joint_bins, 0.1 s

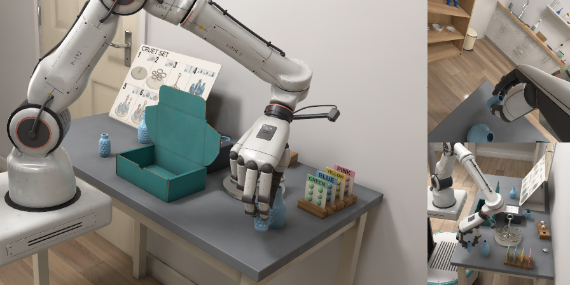R joints 43 25 96 -61 100 104, 344 -433 887, 1 -1 -100, -98 -22 0, 22, tips 22 44 176, 34 87 178, 9 88 178, -14 58 83, -30 58 75. Torso joints 426. Base. Camera -476 -986 1388, 71 62 -35, 68 -73 8

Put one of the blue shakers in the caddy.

120 125 124 126 143 127 13 128 128 128 128 128 128 127 127 128 128 129 127 128 128 128 128 128 128 128
